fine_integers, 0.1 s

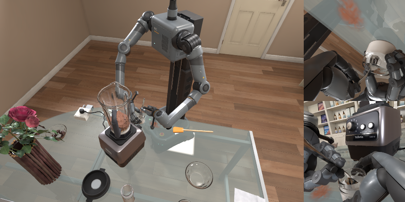R 429 201 33, -38 67 -63, 74 63 23, 57, tips 17 8 124, 27 82 125, 6 82 125, -15 75 121. L 396 179 102, 45 -89 -4, 67 31 67, 0, tips 17 -41 122, 24 -53 124, 6 -53 123, -14 -43 57. Camera 805 926 1035, -39 -59 -71, -84 54 1
42885,20062,3298,-8658,-21909,-7033,5702,1700,831,12377,2675,8198,12485,560,8167,12472,-1509,7490,12056,39621,17911,10184,12869,9848,-2816,0,1673,-4067,12213,2407,-5343,12397,560,-5292,12317,-1357,-4305,5676

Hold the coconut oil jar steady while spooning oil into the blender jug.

42859,20071,3259,-8645,-21909,-7051,4206,1800,2431,12277,2580,7153,12401,560,7605,12395,-1514,7354,12027,38893,17541,9616,13955,8827,-1672,0,2220,-7500,10239,2207,-3143,11197,560,-3893,11517,-1349,-4314,5679
